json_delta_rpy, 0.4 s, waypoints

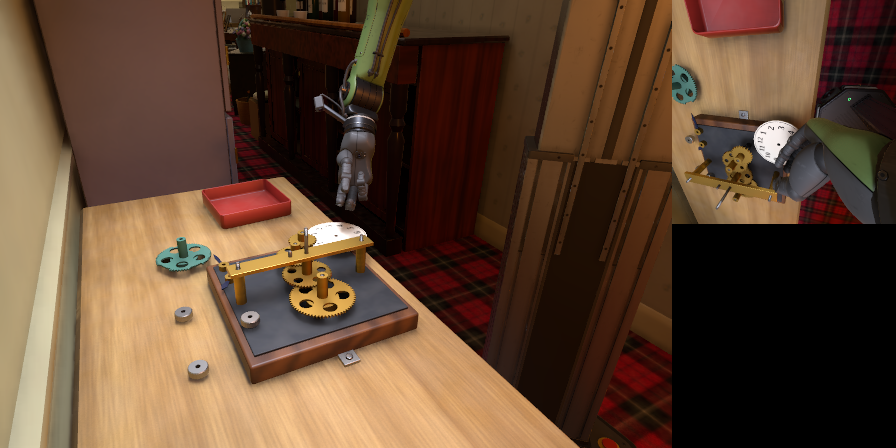R 113 -437 122, 97 19 -17, -17 -3 -98, 13, tips 15 33 124, 23 61 126, 6 61 125, -10 40 66. Base. Camera 825 -232 430, -86 -27 -44, -30 95 1

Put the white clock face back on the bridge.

{"arm": {"position": {"x": 0.0, "y": 0.3, "z": -0.1}, "rotation": {"roll": 0.1, "pitch": 0.3, "yaw": -0.5}, "thumb": {"thumb_x": 0.0, "thumb_y": -0.1, "thumb_z": 0.0}, "index": {"index_x": 0.5, "index_y": -0.3, "index_z": -0.2}, "middle": {"middle_x": 0.0, "middle_y": -0.7, "middle_z": 0.1}, "ring": {"ring_x": 0.2, "ring_y": 0.0, "ring_z": 0.7}}, "base": {"forward": 0.0, "left": 0.0, "turn_left": -6.0}}
